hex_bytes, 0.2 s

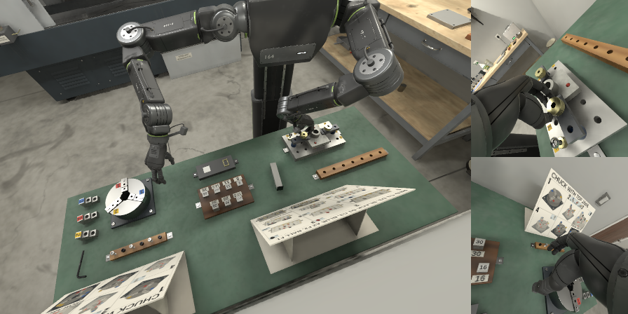R -289 609 364, 0 100 0, -28 0 -96, 65, tips 13 0 104, 20 78 105, 5 78 105, -8 34 56, -18 33 50. L 238 731 602, 0 100 1, -95 0 -32, 12, tips 2 -30 101, 20 -58 105, 4 -52 103, -8 -36 48, -18 -35 43. Base. Camera 815, -7 83 56, 100 8 0

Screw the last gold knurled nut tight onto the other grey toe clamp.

80680D80680080080030080080080080080080080080080080080080080080080080A8097888008008007E87F391483880E74E81980575182380080D82280581B833800800800
